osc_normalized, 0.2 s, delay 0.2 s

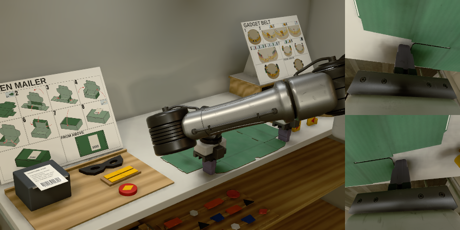R 446 -201 12, 0 0 -100, 1 -100 0, 0. L 445 192 12, 0 0 -100, 0 -100 0, 0. Base. Camera -373 1031 673, 71 -59 -38, -63 -77 2

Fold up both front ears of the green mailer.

[0.001, 0.005, 0.046, 0.000, 0.000, 0.000, 0.97, -0.001, -0.009, 0.040, 0.000, 0.000, 0.000, 0.99, 0.000, 0.000, 0.000]
